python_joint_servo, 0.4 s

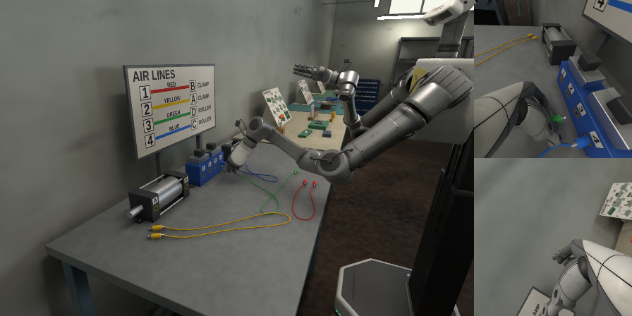R joints 29 31 -28 141 -22 -72 141, 590 -162 456, 74 65 17, 66 -75 3, 104, tips 9 -10 133, 25 112 135, 7 113 135, -11 113 131. L joints 39 22 -28 78 8 -88 137, 792 268 45, 56 -32 -76, -1 -93 38, 1, tips 18 -38 121, 19 -62 123, 7 -49 68, -11 -47 60. Torso joints 777. Base. Camera 308 1232 490, 39 -86 -35, -91 -42 1
right.servo_j([0.508, 0.535, -0.485, 2.453, -0.387, -1.251, 2.467])
right.gripper.move(0.104)
right.move_thumb(0.009, -0.010, 0.133)
right.move_index(0.025, 0.112, 0.135)
right.move_middle(0.007, 0.113, 0.135)
right.move_ring(-0.011, 0.113, 0.131)
left.servo_j([0.682, 0.387, -0.486, 1.369, 0.133, -1.529, 2.386])
left.gripper.move(0.001)
left.move_thumb(0.018, -0.038, 0.121)
left.move_index(0.019, -0.062, 0.123)
left.move_middle(0.007, -0.049, 0.068)
left.move_ring(-0.011, -0.047, 0.060)
torso.move(0.777)
base.move(0.000, 0.000, 0.000)

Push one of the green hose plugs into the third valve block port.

right.servo_j([0.507, 0.536, -0.484, 2.453, -0.385, -1.248, 2.467])
left.servo_j([0.697, 0.375, -0.493, 1.330, 0.118, -1.523, 2.402])
left.gripper.move(0.000)
left.move_thumb(0.020, -0.058, 0.113)
left.move_index(0.023, -0.043, 0.113)
left.move_middle(0.007, -0.049, 0.067)
left.move_ring(-0.011, -0.047, 0.059)
